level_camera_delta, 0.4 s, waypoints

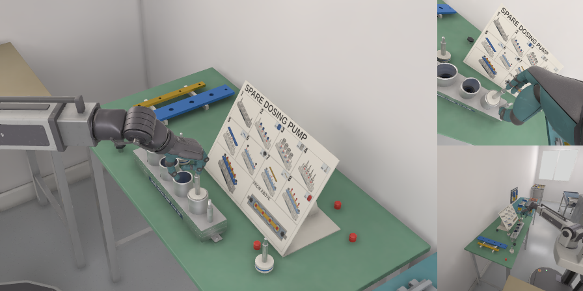R -90 1028 1177, 2 100 1, 89 -2 45, 43, tips 15 19 122, 24 77 123, 7 76 123, -9 31 78, -18 32 70. Base. Camera 1220, -1 63 78, 100 1 0

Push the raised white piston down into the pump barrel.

R499530500499500501499t500500500i500499500m499499500r500500500l500500501 B500500500
